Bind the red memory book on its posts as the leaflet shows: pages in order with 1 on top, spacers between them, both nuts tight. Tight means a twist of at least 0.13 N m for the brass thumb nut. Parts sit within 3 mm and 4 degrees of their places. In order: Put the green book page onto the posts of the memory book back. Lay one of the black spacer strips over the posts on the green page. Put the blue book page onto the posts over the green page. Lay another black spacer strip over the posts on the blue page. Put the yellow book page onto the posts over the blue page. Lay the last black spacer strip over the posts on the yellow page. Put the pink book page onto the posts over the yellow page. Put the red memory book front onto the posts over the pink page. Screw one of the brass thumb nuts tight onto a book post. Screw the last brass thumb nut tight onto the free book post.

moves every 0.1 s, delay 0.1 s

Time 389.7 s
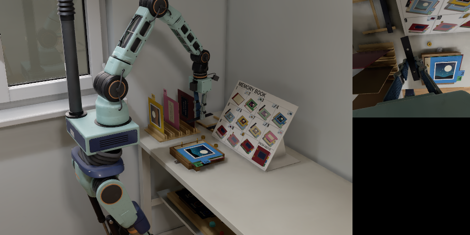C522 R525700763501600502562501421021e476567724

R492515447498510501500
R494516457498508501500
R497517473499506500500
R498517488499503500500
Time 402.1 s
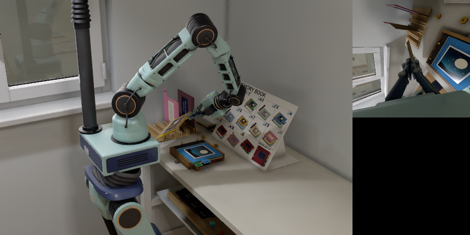C522 R515687730441554559561579489001e522581648

R535518456506518521500
R535519457506517521500
R530522463505514518500
R522526473503511514500
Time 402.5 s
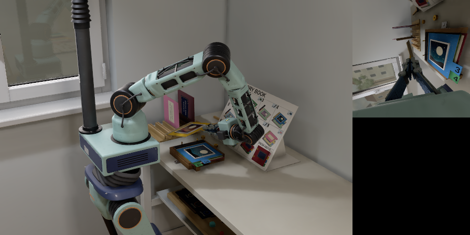C522 R532696707447525581523596486001e532602629

R512526485502507508500
R504521495
R500513500
hold
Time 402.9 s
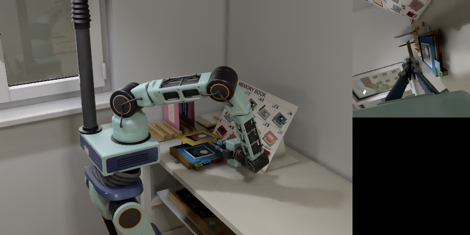C522 R539707699454514588508599488001e536617622

hold
hold
hold
R501505500499501501500
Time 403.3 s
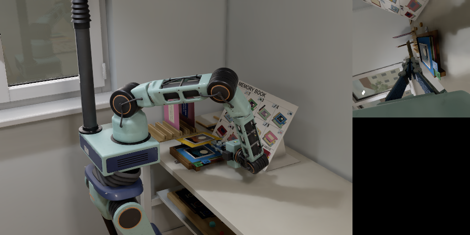C522 R538708700454515587509599487001e536618622

R501511500
R500513500499501501500
R500512500
R500509499
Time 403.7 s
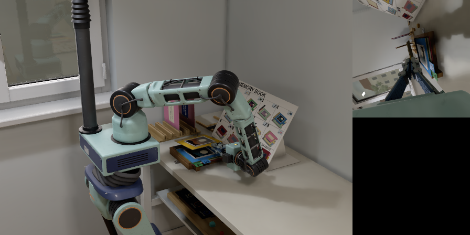C522 R539711700455516588507599486001e537621622

R500507499
R500505500
hold
hold
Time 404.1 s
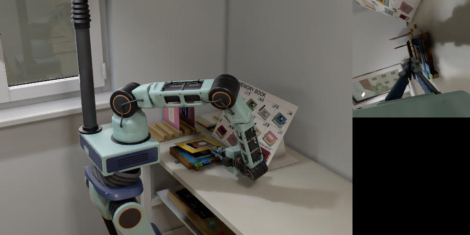C522 R539715699455516588507599486001e537624622

R500499500
hold
hold
R500507499503500502500
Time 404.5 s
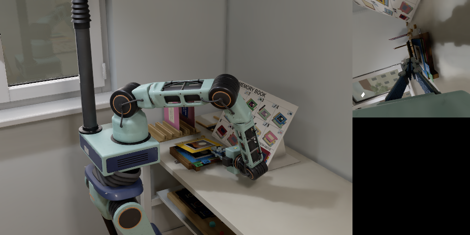C522 R539715699455516588507599486001e537623622

R501514499505500503500
R501517499506500503500
R500515499505500502518
R500510499
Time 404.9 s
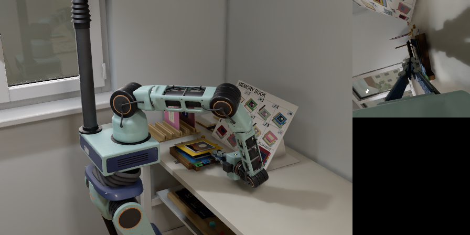C522 R539719699454510588504599491001e539633622

hold
R500500500500500500500
hold
hold
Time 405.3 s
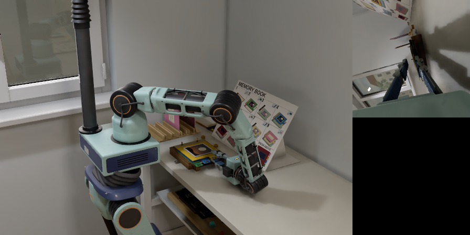C522 R539722699454506589503600494024e539637621

hold
hold
R503500494
R506500488
R508498483
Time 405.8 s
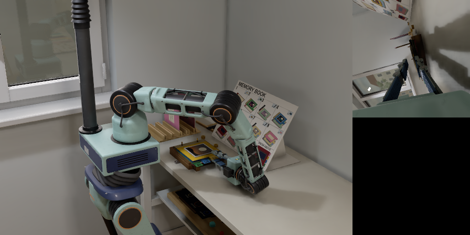C522 R540722697454507589503600494024e539637621

R509492483500500501514
R506474489500500500500
R498456498498500499500
R485450514495500496500e489433506
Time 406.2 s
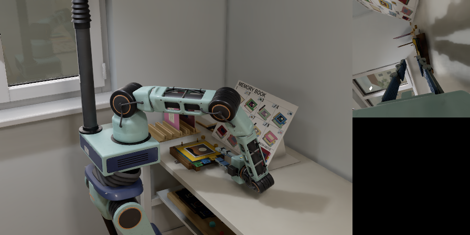C522 R543714691454507589503600493038e537633619

R475455529492501494500e485427515
R473463543488501491500
R477472552485500489500
R483481558483500488500
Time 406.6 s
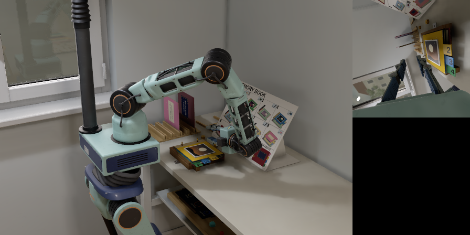C522 R533696706458526587514597478038e531602625

R489486562482501487500
R493491563481501486500
R497495564480501485500
R500497564480501485500
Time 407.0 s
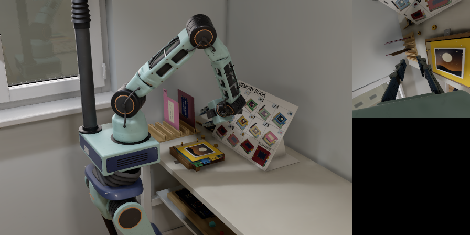C522 R528690733467557575532582452038e519578645

R502499564481501486500
R505501563481501486500e474489558
R507503562481501485500e477498557
R510505560482502485500e479506559
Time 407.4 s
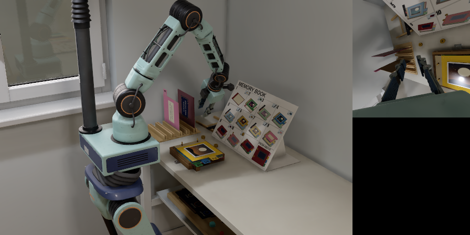C522 R529690761482582555546556431038e507569671

R514508559482502486500e481515564
R519514559482502486500e482527570
R524520557482502485500e482539573
R529526551484502486500e486551569
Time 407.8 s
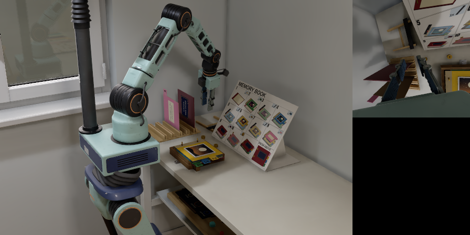C522 R536694787501595531553526419038e499576699

R532530544486502488500
R529528531489501491500
R522521518493500494500
R514512506497500496500
